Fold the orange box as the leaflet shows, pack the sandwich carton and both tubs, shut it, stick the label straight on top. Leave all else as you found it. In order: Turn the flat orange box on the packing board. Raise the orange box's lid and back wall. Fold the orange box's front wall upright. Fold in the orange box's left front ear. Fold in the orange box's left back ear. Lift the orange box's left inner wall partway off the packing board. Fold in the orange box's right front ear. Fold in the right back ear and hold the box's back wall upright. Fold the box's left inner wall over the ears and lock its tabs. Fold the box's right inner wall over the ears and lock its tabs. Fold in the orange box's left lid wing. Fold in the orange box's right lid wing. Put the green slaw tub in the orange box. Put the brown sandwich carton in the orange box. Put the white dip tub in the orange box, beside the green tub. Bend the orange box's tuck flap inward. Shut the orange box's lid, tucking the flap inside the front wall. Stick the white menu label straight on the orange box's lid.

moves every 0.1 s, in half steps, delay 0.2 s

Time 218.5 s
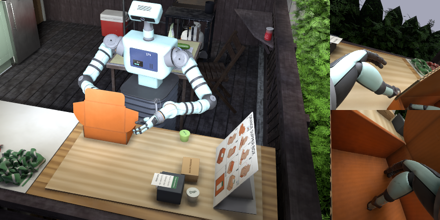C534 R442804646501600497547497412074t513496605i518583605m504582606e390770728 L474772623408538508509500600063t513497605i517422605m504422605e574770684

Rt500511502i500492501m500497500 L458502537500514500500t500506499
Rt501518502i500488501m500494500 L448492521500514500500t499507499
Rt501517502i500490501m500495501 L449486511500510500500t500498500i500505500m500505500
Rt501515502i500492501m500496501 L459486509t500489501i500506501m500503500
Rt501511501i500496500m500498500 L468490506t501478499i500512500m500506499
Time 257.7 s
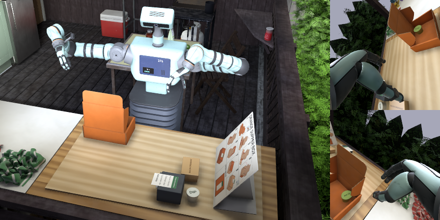C534 R380715675542589483498482402033t513517605i517563606m504562605e361730759 L521721640502599485589506546081t513507604i518414605m503414605e606706677

R514496486502500502500
hold
hold
hold
R495498509
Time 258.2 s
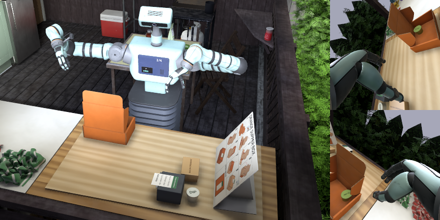C534 R381715673542589484498483401033t513517605i517563606m504562605e361728759 L522723638501599486589505546081t513507604i518414605m503414605e606706677

hold
R502502500 L502504498
R504512497e501506504 L503514495e499516496
R504522497e501516504 L504524499e499528494
R504532499e500530500 L502534502e501538494
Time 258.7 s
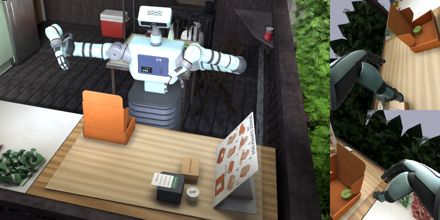C534 R380716674542589483498483402033t513517605i517563606m504562605e361729759 L521723638502599485589505546081t513507604i518414605m503414605e606707677

R502540502500500500500e498540498 L502540502500500500500e501540494
R500548502e498548498 L500548502e503544494
R500540502e499542496 L500542502e501540494
R502538502e499544494 L502540502502500500500e501542492
R502538502502500500500e499544492 L502540502e501544492
